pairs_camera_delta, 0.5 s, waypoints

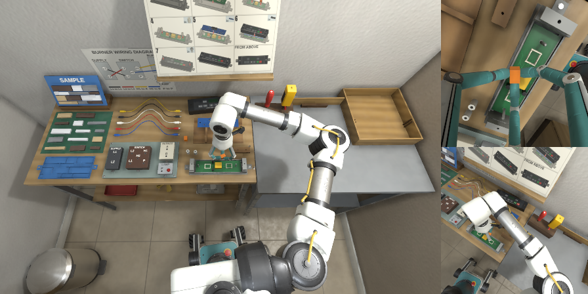R 8 40 960, 0 44 90, -7 90 -43, 14, tips 0 -13 199, 13 7 199, -11 6 199. Camera 954, 0 -44 -90

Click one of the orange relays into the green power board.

position x=+29 y=+34 z=+11 rotation rx=-0.4 ry=+11.3 rz=+22.7 grip=-14 thumb thumb_x=+0 thumb_y=+7 thumb_z=-2 index index_x=-9 index_y=-6 index_z=-3 middle middle_x=+8 middle_y=-4 middle_z=-3
